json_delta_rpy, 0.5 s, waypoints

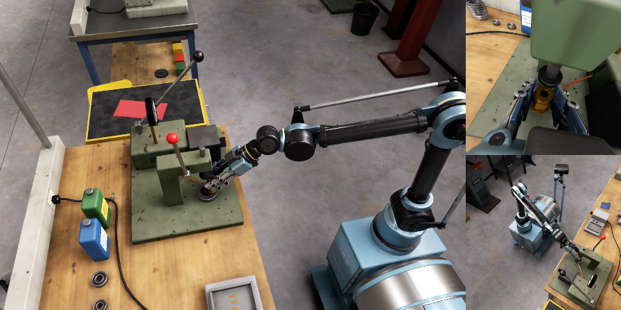R 419 768 112, -1 77 -64, 100 2 0, 39. Camera -275 831 1059, 64 -13 -76, -20 -98 0

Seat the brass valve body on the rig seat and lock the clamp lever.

{"arm": {"position": {"x": 0.6, "y": 22.4, "z": -16.0}, "grip": 0.24}}
